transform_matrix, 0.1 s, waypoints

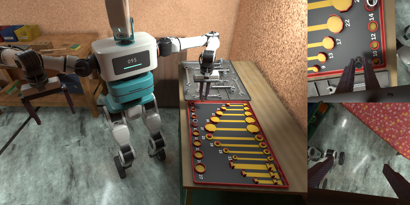R 299 -411 258, 0 0 -100, 0 -100 0, 128. L 332 347 94, 1 1 -100, -50 -87 -1, 20. Base. Camera 1028 -267 787, -72 30 -63, 43 90 -5
right matrix: 1.000 0.000 0.001 0.299 0.000 -1.000 -0.002 -0.411 0.001 0.002 -1.000 0.258; gripper: 0.128
left matrix: 0.867 -0.498 0.006 0.332 -0.498 -0.867 0.010 0.347 0.000 -0.012 -1.000 0.094; gripper: 0.020
base: 0.000 0.000 0.000

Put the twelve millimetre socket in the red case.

right matrix: 1.000 0.000 0.001 0.298 0.000 -1.000 -0.001 -0.412 0.001 0.001 -1.000 0.258
left matrix: 0.875 -0.484 -0.003 0.326 -0.484 -0.875 0.000 0.287 -0.003 0.001 -1.000 0.071; gripper: 0.000
base: -0.001 0.000 0.000
